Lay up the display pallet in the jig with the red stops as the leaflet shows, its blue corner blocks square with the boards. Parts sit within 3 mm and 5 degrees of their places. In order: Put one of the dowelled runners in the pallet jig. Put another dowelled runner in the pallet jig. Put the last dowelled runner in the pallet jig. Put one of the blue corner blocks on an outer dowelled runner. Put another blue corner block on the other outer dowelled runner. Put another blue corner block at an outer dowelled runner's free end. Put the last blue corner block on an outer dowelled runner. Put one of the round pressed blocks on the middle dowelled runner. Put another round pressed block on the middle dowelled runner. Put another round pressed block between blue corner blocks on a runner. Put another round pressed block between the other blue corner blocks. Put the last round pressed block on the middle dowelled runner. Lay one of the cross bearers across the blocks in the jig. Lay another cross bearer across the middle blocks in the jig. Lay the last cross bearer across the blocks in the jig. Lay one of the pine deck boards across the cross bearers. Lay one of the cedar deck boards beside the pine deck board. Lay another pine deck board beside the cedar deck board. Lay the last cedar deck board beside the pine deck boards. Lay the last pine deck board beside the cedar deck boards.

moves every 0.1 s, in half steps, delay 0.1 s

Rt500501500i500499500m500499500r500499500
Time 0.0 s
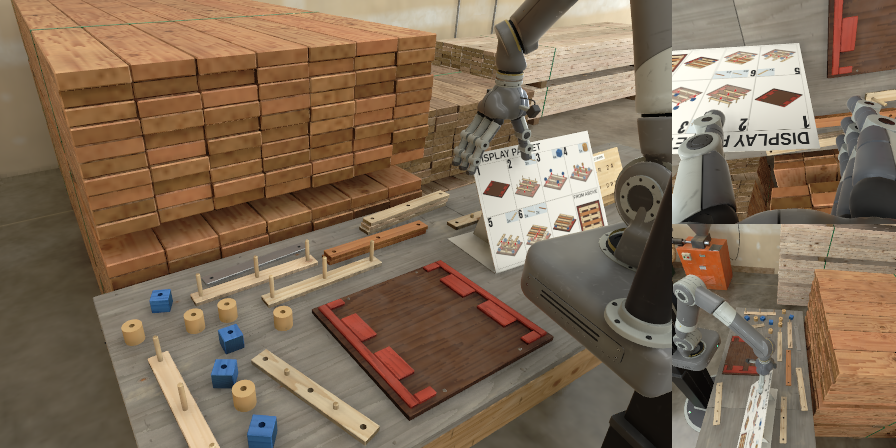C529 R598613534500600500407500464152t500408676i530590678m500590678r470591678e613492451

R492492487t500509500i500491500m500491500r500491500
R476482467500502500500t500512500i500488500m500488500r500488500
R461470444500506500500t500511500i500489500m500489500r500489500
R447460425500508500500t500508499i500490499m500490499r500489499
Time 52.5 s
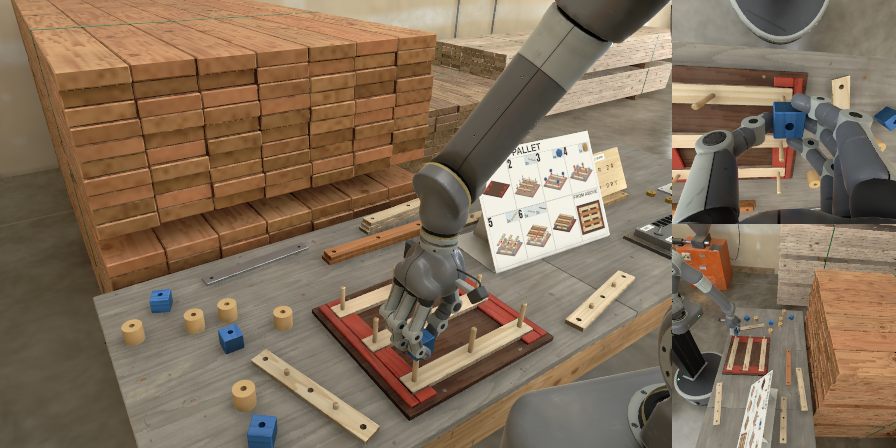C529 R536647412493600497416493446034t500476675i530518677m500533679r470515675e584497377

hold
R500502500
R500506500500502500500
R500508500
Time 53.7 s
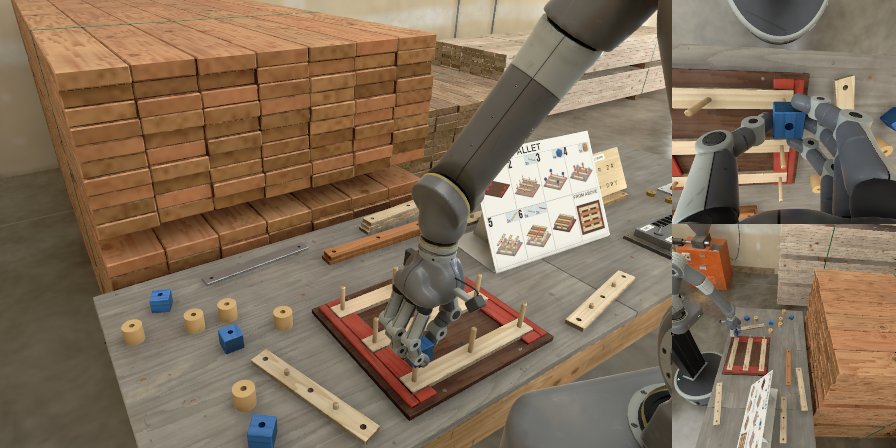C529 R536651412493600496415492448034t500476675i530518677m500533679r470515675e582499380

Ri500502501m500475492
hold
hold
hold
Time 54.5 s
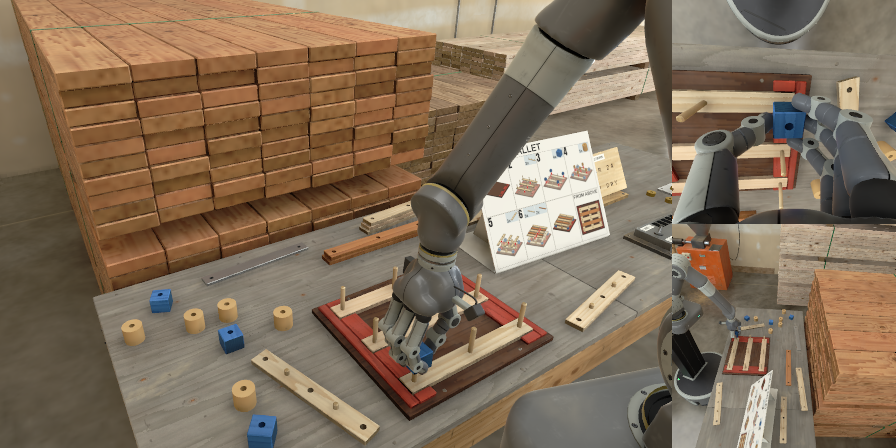C529 R536656412493600496415492448034t500476675i530518677m500533679r470515675e581501383

R502530501499500502500
R500528500498500503500
R500524500
R502518501
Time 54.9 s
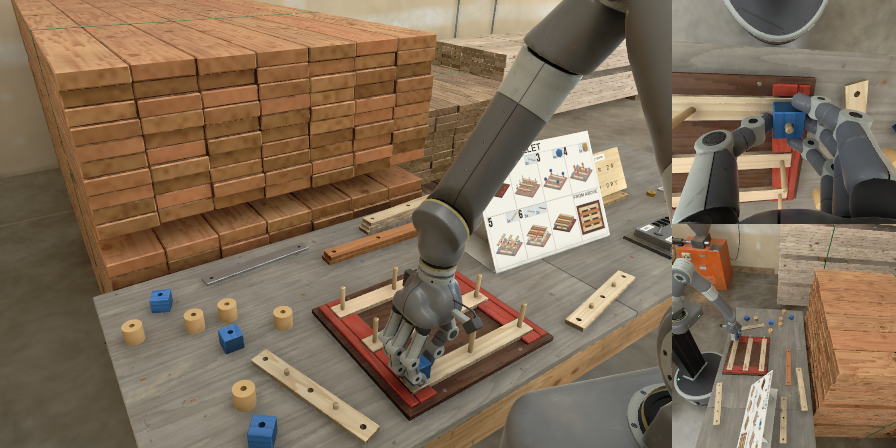C529 R536663412491599494415490448034t500476675i530518678m500533679r470515675e580506389

R500512500
R501506498
R501502498
hold
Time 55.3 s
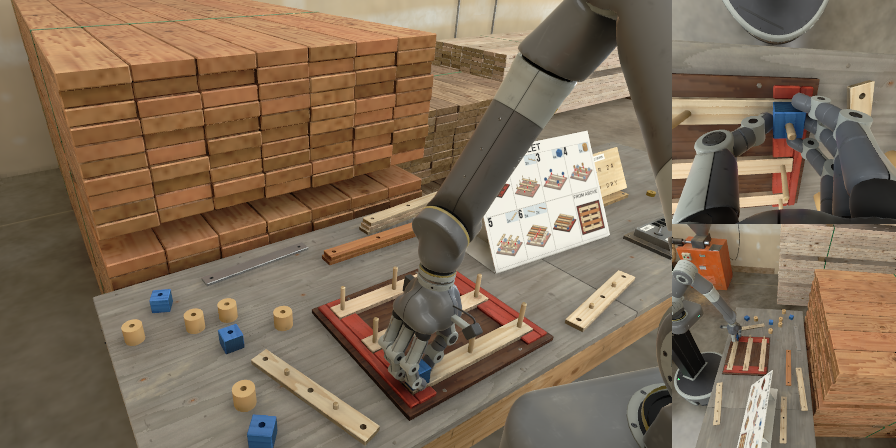C529 R536665412491599495415490448034t500476675i530518678m500533679r470515675e579508391

hold
Rt500513496i500506499m500474491r500510502
Ri500505499
R500500500i500505499r500510502
Ri500505499m500475492r500509501
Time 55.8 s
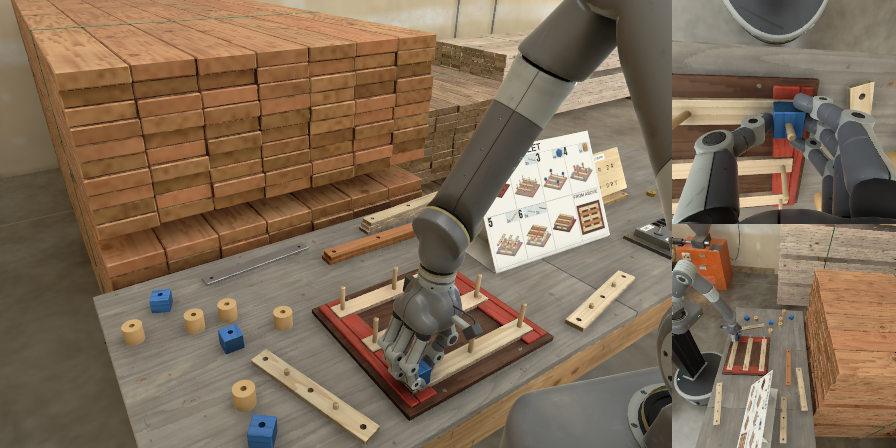C529 R536665412491599495415490448034t500475675i530520677m500532679r470519676e579508391

Ri500506499r500509501
Rt500514495i500507500r500509501
Ri500510501r500509500
hold
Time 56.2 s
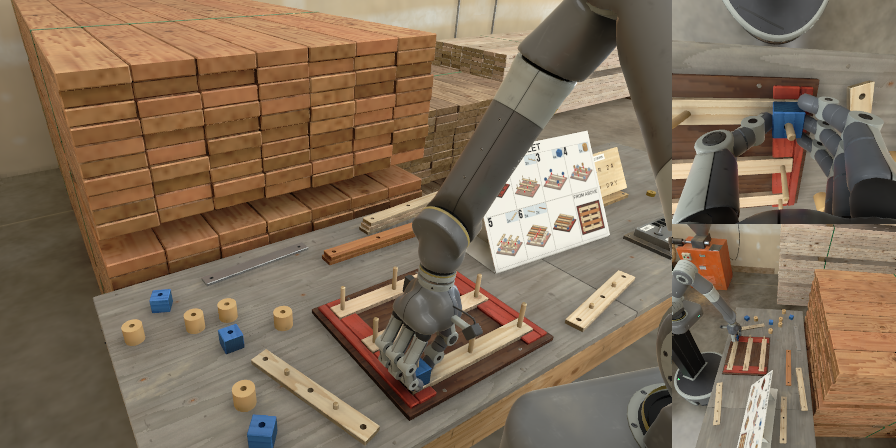C529 R536665412491599495415490448034t500475676i530527676m500532679r470532678e579508391

Ri500509502
Ri500506501r500502500
hold
hold
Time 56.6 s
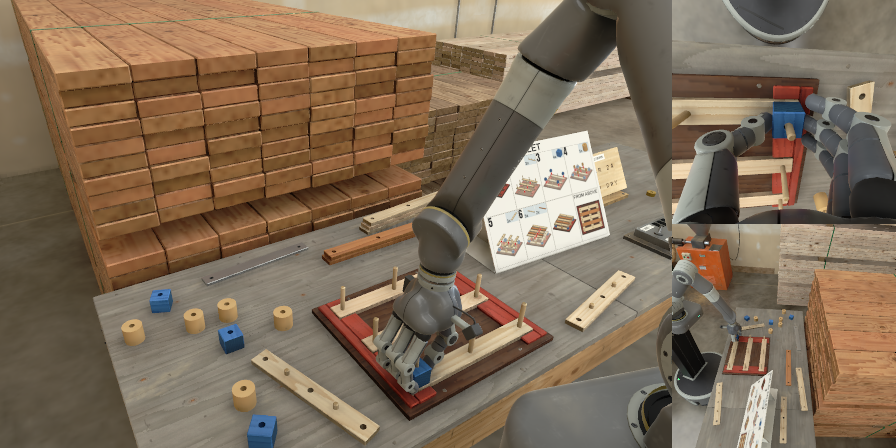C529 R536665412491599495415490448034t500475676i530537677m500532679r470538678e579508391

Rt500507498i500499500m500487497
Rt500501500m500499500
Rt500498500i500501500m500501500r500501500
Rt500497500i500503500m500502500r500503500
Rt500496500i500504500m500503500r500505500
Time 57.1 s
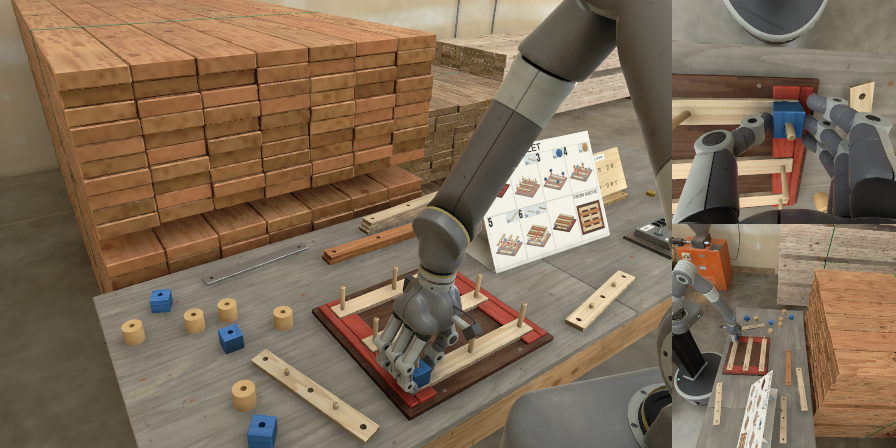C529 R536665412491599495415490448037t500474676i530537678m500534679r470538678e579508391

Rt500488500i500507500m500506499r500508500
Rt500487500i500504500m500505499r500505500
Rt500490500i500501500m500503499r500501500
Ri500497501m500500499r500496501
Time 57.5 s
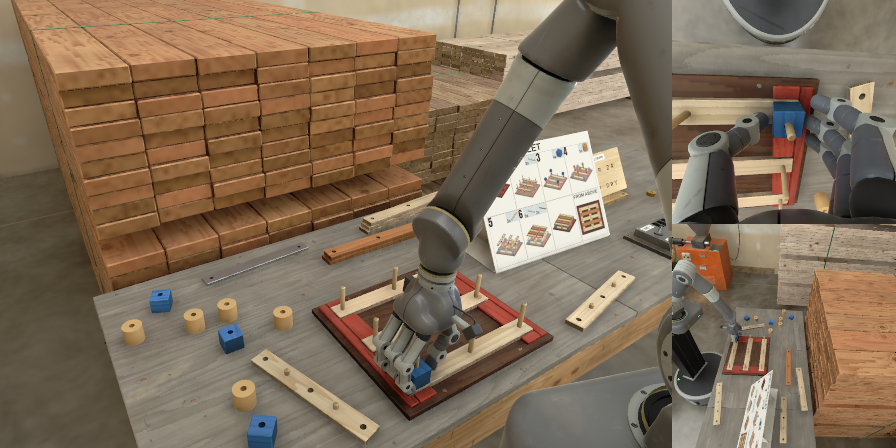C529 R536665412491599495415490448051t500465676i530543677m500539679r470544678e579508391

Ri500495501m500499500r500494501
R500486500t500499500r500495500
R499462502
R491436503
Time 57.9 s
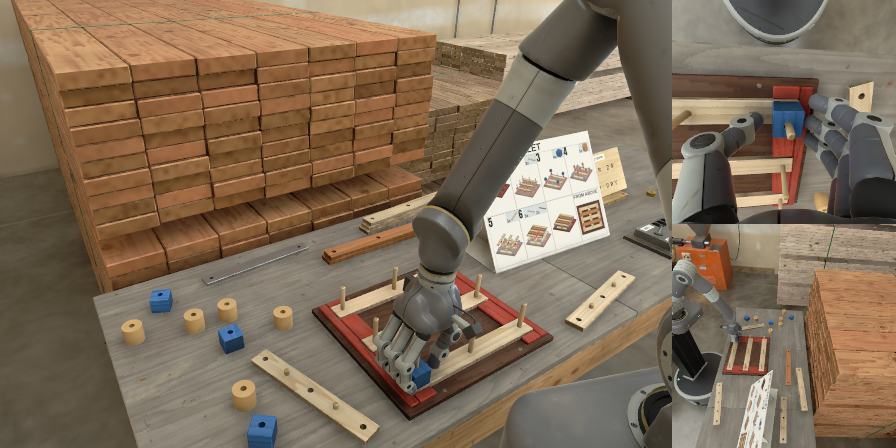C529 R536664412491599495415490448056t500460676i530539678m500539678r470540679e580507390

R478414507
R457414514500500500500
R430428520
R408450529499502497500
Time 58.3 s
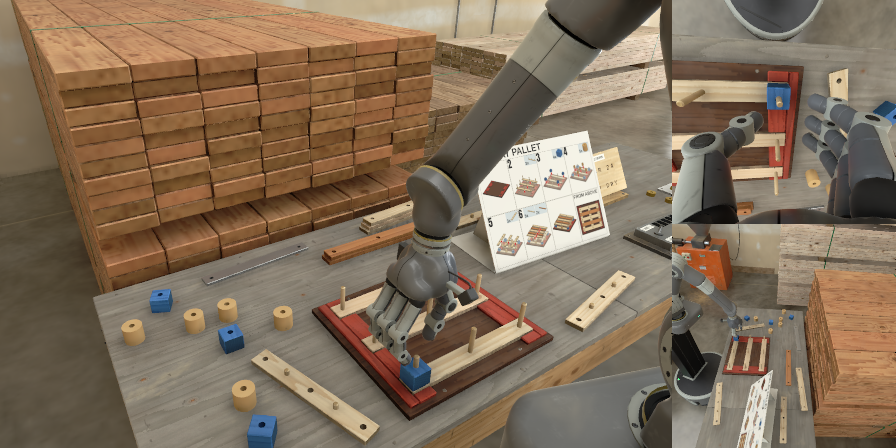C529 R531647414491600495415490448056t500460676i530538678m500538678r470539678e584499380

R395474533499504497500
R391492535
R393498533501502498500
R393500533503504499500
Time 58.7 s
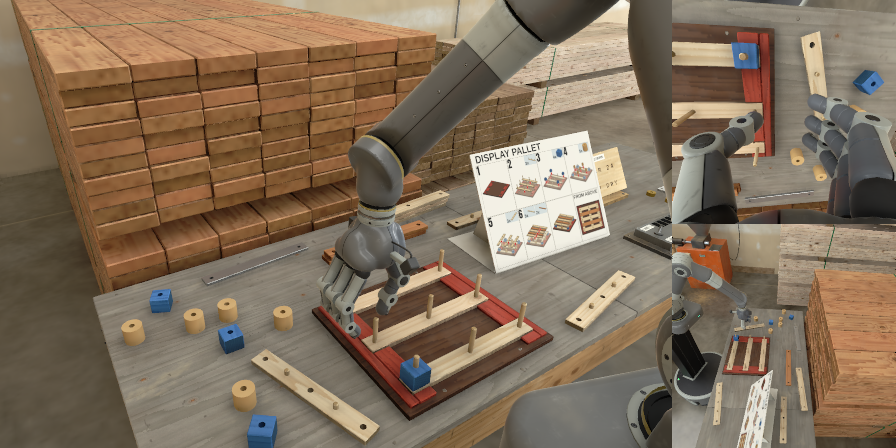C529 R509640421493600495414491449056t500460676i530538678m500538678r470539678e574503384

R391500532503504499500
R393500533
R391500535503502499500
R393500536503502499500
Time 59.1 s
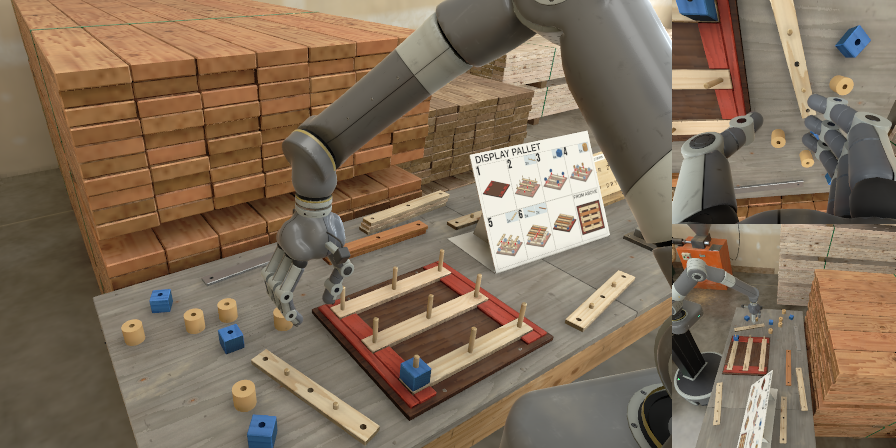C529 R485640428494600496413493451056t500460676i530538678m500538678r470539678e559513391

R393502533503502499500
R395512533503504499500
R401528532503504499500
R417544526503502499500
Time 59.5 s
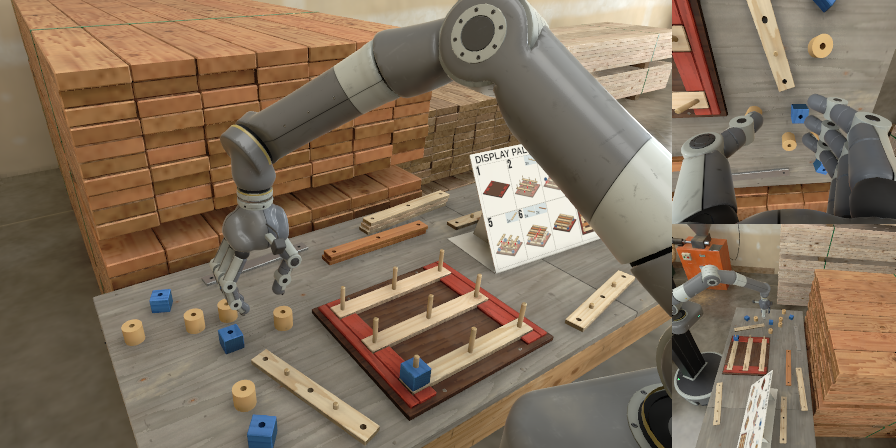C529 R461641436496600497412495453056t500460676i530538678m500538678r470539678e542529394

R442558518
R465560512
R486554507
R495536504
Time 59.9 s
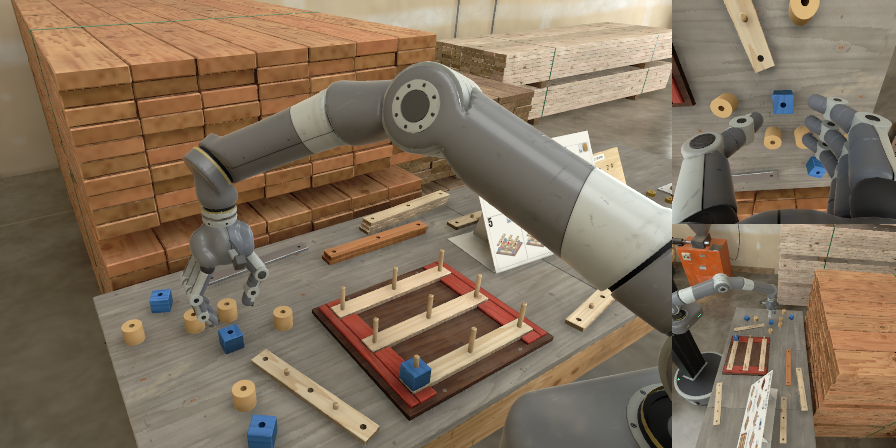C529 R447652440497600497411496454056t500460676i530538678m500538678r470539678e529547396

R499516502
hold
hold
hold
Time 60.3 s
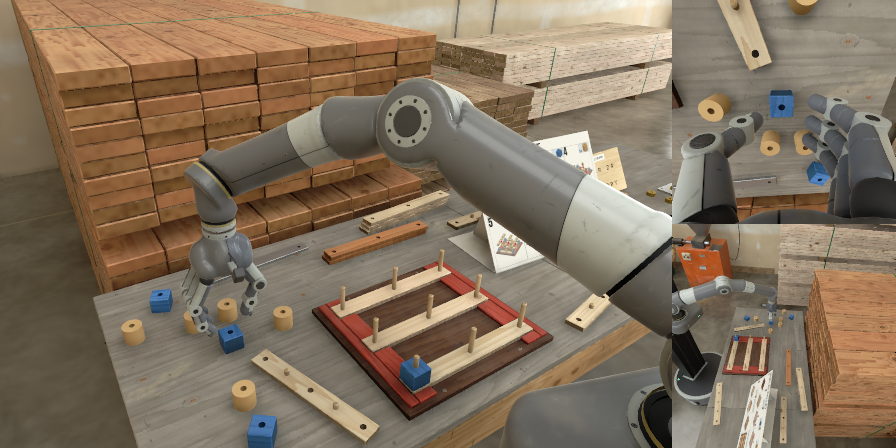C529 R446657441496600498411496454056t500460676i530538678m500538678r470539678e528550396

R504518498500496500500
R504538498500492500500
R503550499500492500500
R502548501
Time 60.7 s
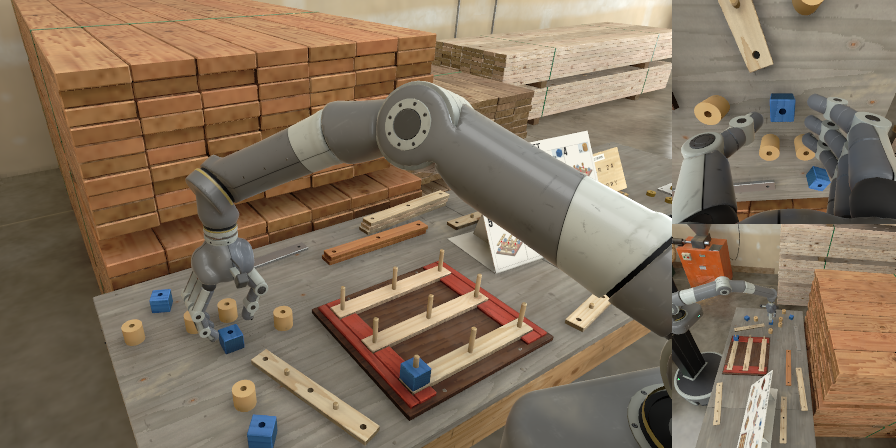C529 R447661440496600498413496451056t500460676i530538678m500538678r470539678e527552397

R501540498500498500500
R500526500
R500514500
R500504500502500501500
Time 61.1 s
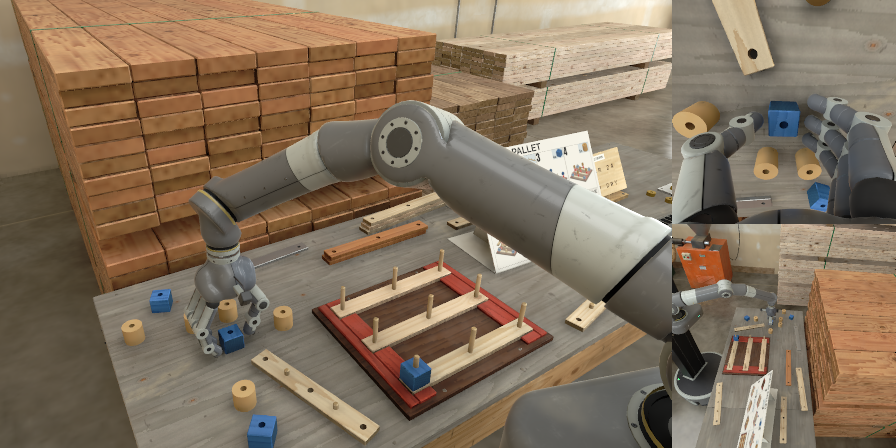C529 R447670440497600498414496449056t500460676i530538678m500538678r470539678e526558398

hold
hold
Rt500504500i500495500m500495500r500496500
Rt500512500i500487500m500488500r500488500
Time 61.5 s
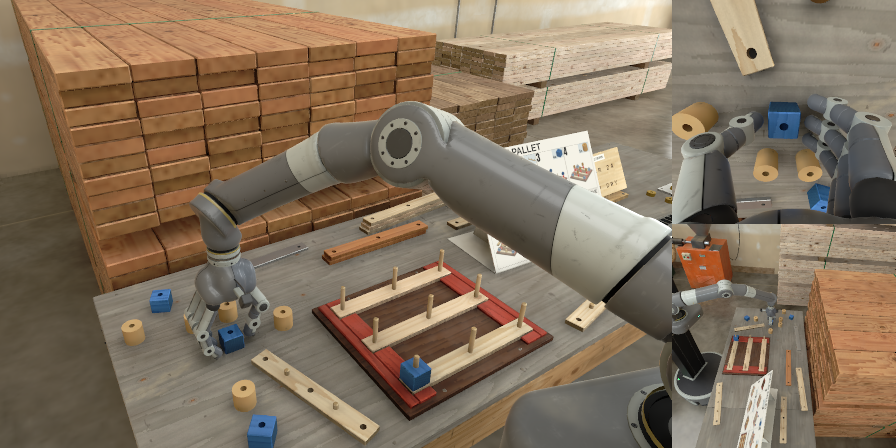C529 R447671440496600498414496449056t500460676i530538678m500538678r470539678e526558398

Rt500512500m500488500r500488500
Rt500512500i500487500m500488500r500488500
Rt500503500i500494500m500494500r500495500
Rt500499499i500494499m500500499r500495500
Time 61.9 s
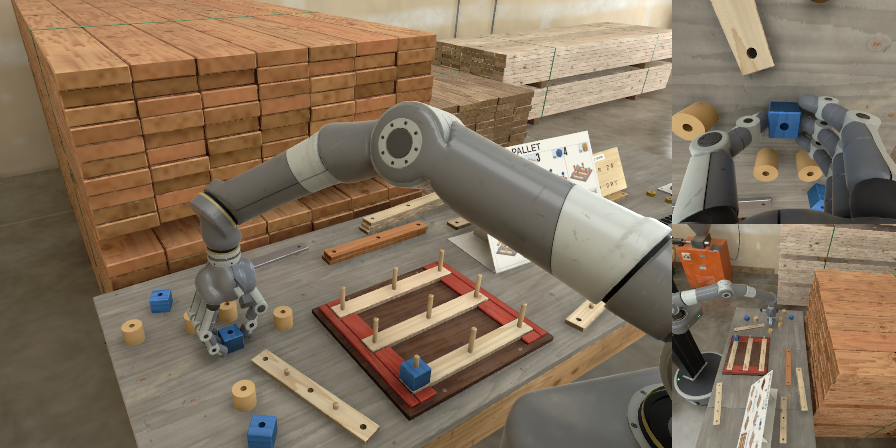C529 R447671440496600498414496449037t500469676i530526678m500529679r470527678e526558398

Rt500503499i500499500m500497499r500499500
Rt500511497i500496499m500493498r500497499
Rt500519495i500493498m500489498r500494498
Rt500523492i500490496m500486496r500491497
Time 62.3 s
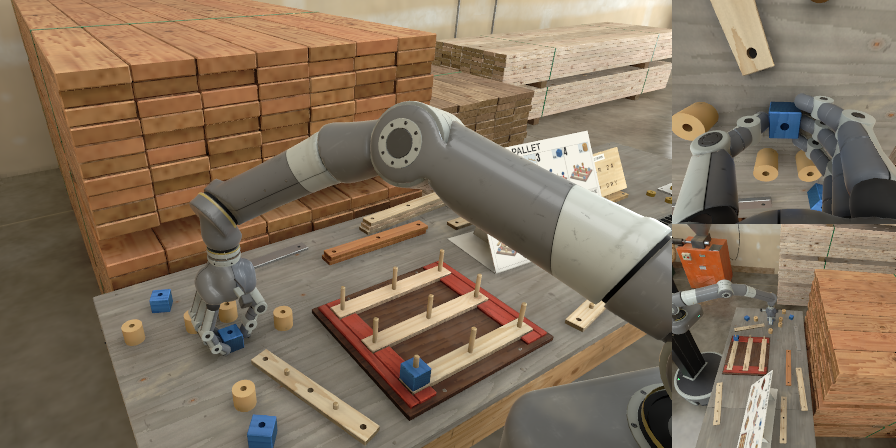C529 R447671440496600498414496449036t500470676i530521678m500529679r470523678e526558398

R500496500i500493497m500484495
R500478500i500496499m500478494r500494499
R502454501t500516495i500500501m500475493
R506426502t500515495m500473493
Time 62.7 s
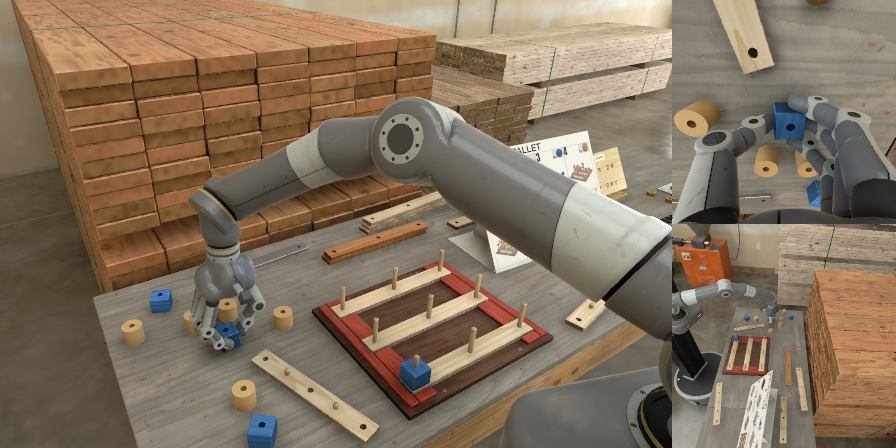C529 R447667440496600498414496449034t500477674i530513675m500534680r470514675e527556398

R515408503
R536402515t500514496m500479495r500501500
R561410524498498499500t500512496i500501501m500480495
R586436534497498501500t500511496i500502501m500481495r500502500
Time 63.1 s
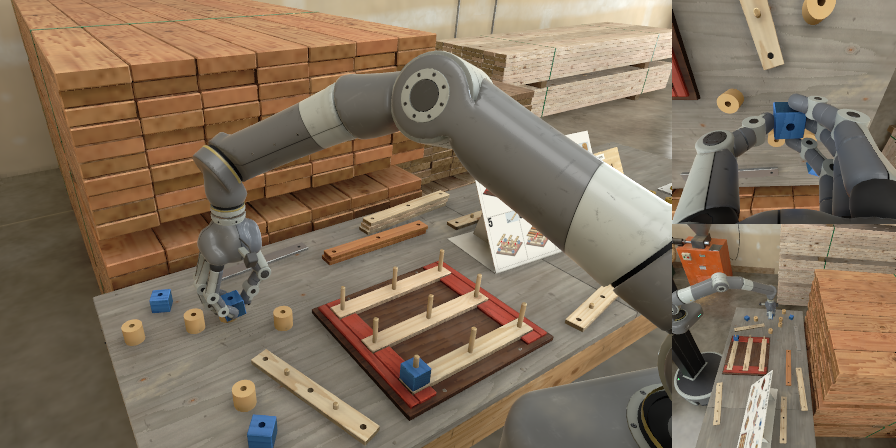C529 R452648442496600499414496449034t500477675i530514676m500534680r470514675e532543396

R603464541t500510496i500502501
R611486544497498501500i500502500m500482495r500502500
R612496545t500509497m500480494
R613502543497498501500m500478494
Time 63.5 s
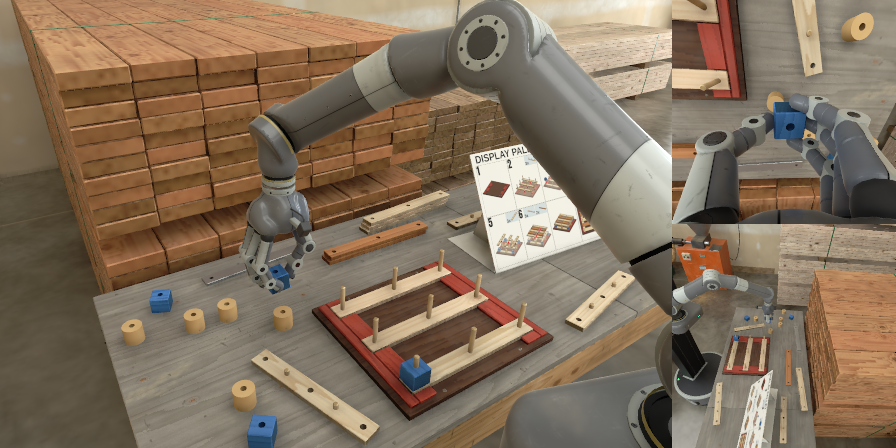C529 R472641450495600498415494448034t500476675i530515677m500534680r470515675e548530399

R609504543t500510497m500476493
R597508539t500511496i500499500
R581516531500498500500t500512496r500499500
R557524522
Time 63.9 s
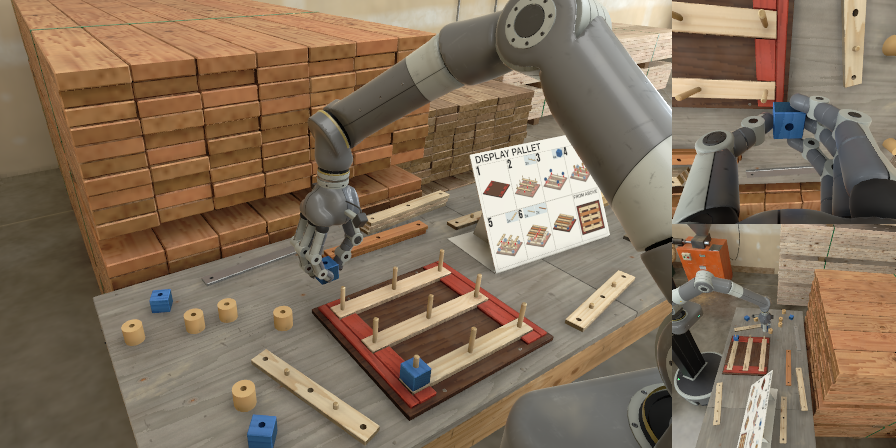C529 R498642460494600497416493447034t500476675i530516677m500533680r470516675e563525403

R537528513498500499500i500501500
R515520506
Rm500478494
R500500500
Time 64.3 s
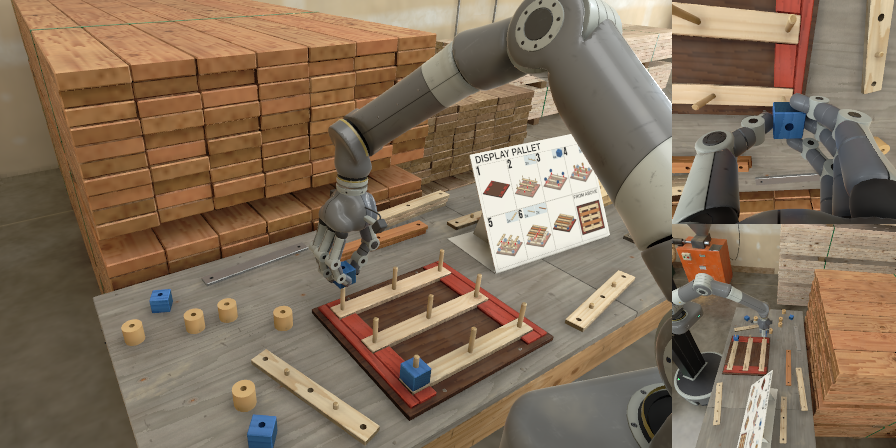C529 R505647463494600496416493447034t500476675i530516677m500533680r470515675e567526405

hold
hold
R500504500501502503500t500511496m500477493r500501500
R501506498
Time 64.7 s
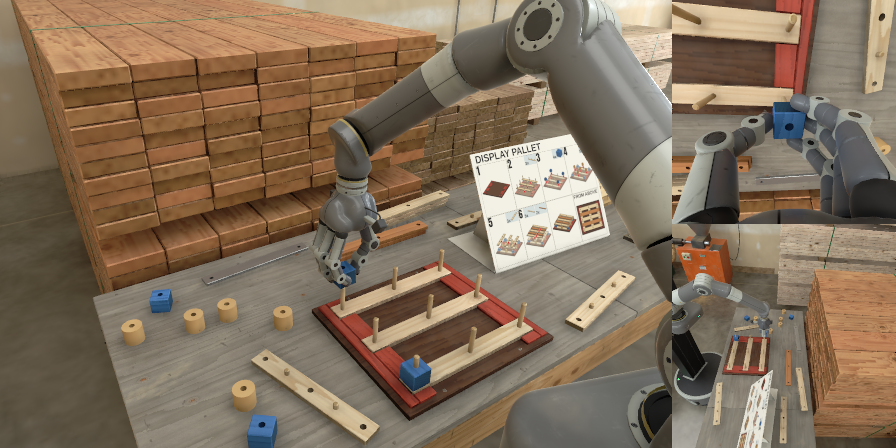C529 R504647463494600496416493447034t500476675i530516677m500533680r470515675e567526405

R503508499499504502500
R500510500
R500510500502502501500t500513496m500477493r500499500
R500508500
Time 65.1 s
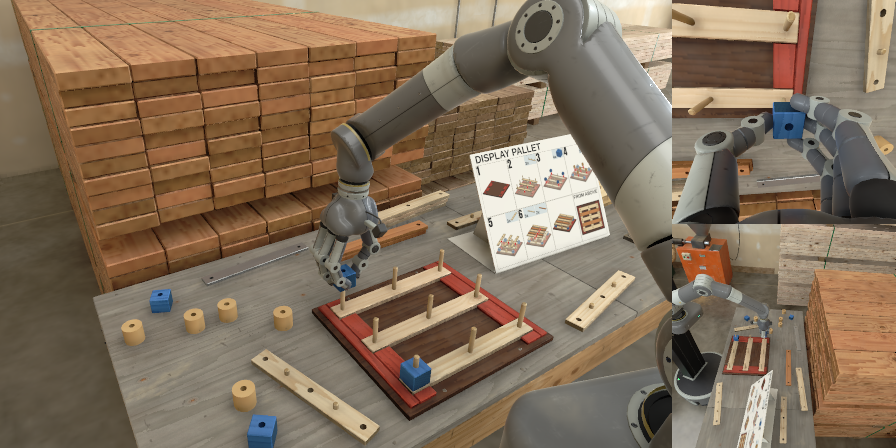C529 R505649463493600496415492449034t500475675i530516677m500533679r470516675e568527406

R500508500
R500508500
R502508501
R502508501
